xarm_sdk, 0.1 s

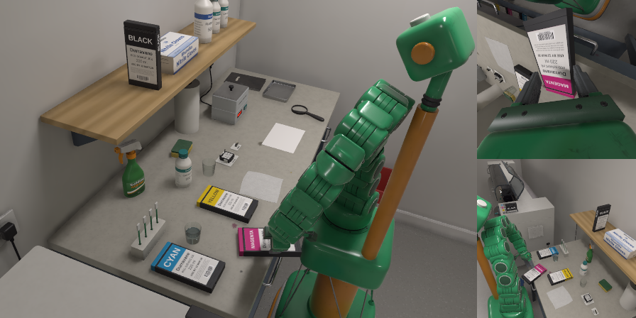R 246 289 73, 22 -47 -86, -35 78 -52, 64. Camera 103 1164 1016, 25 -77 -59, -93 -36 8
arm.set_servo_cartesian([246.4, 289.2, 73.2, -148.8, 0.3, -155.3])
arm.set_gripper_position(579)

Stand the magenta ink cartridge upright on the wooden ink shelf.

arm.set_servo_cartesian([229.0, 294.3, 77.0, -140.1, -0.1, -155.3])
